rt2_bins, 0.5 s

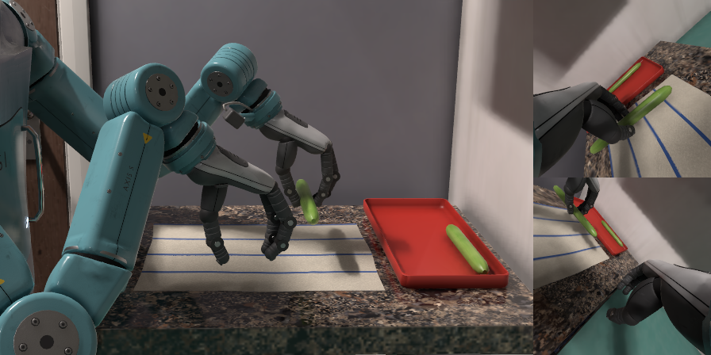R 442 -96 174, 6 2 -100, 96 26 7, 41, tips 15 19 124, 21 75 125, 4 74 125. L 538 167 158, 7 0 -100, -100 -4 -7, 16, tips 15 -29 124, 21 -60 125, 4 -61 125. Base. Camera 435 -1015 518, 3 96 -27, 100 -3 1

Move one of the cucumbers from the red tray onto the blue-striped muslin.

0 128 128 128 128 128 128 146 128 128 128 128 128 128 128 128 128 65 120 98 127 134 125 251 128 128 128 128 128 128 128 128 128 128 128 128
